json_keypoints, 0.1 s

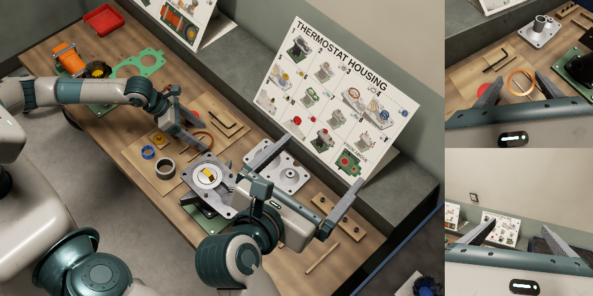R 460 -383 1483, 95 12 -29, 13 -99 0, 128. L 624 105 873, 42 -52 -75, -61 -77 19, 90. Base. Camera 32 -588 2234, 38 38 -84, 71 -70 0
{"right": {"points": [345.8, -397.8, 1517.8, 450.1, -309.7, 1482.5, 469.2, -456.4, 1482.9]}, "left": {"points": [574.1, 166.5, 962.5, 590.9, 62.5, 883.1, 657.8, 146.9, 862.4]}, "base": [0.0, 0.0, 0.000]}

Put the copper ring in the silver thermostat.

{"right": {"points": [346.1, -397.9, 1517.8, 450.3, -309.9, 1482.4, 469.4, -456.6, 1483.0]}, "left": {"points": [570.0, 162.2, 975.6, 594.6, 60.7, 894.9, 654.0, 150.6, 874.5]}, "base": [0.0, -0.2, 0.000]}
